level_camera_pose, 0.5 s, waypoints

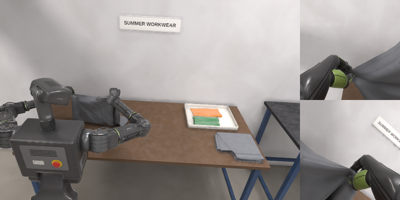R -239 863 1436, -4 82 57, -6 -58 82, 0, tips 15 46 120, 16 61 125, 3 58 124, -13 54 121, -28 56 109. L -553 877 1456, 4 82 57, -4 57 -82, 0, tips 20 -50 120, 22 -60 127, 4 -50 123, -12 -50 121, -27 -52 110. Base. Camera 1154, 2 52 85, 100 -5 0
R440716609496582557494442582000t500500500i500500500m500500500r500500500l500500500 L362719614504582557496557418000t500500500i500500500m500500500r500500500l500500500 B500500500

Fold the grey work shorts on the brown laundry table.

R440722601497582557495443582000t506527484i503477491m501492496l500501500 L362725606505583556496556417000t501473483i498527488m500505498
